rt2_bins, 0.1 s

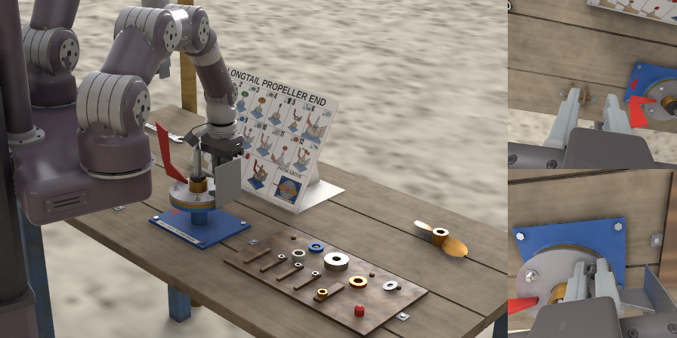R 429 126 111, 0 0 -100, 35 -94 0, 12. L 402 414 307, 0 0 -100, 26 -96 0, 30. Base. Camera -368 -1420 945, 45 79 -42, 87 -50 0

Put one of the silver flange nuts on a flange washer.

0 128 128 127 128 128 128 255 128 128 128 128 128 128 173 128 128 128
